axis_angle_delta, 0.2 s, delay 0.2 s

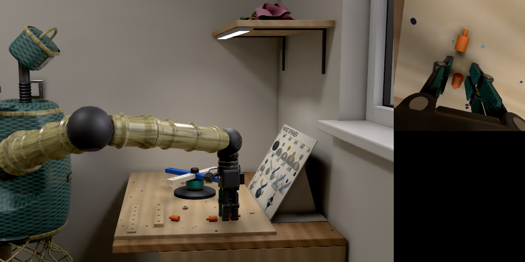R 778 -281 35, 1 0 -100, -20 98 0, 35. Camera 696 -1839 519, -1 99 -14, 100 1 -1

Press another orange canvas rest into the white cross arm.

position: 0.0 0.0 -0.1; gripper: 1.1
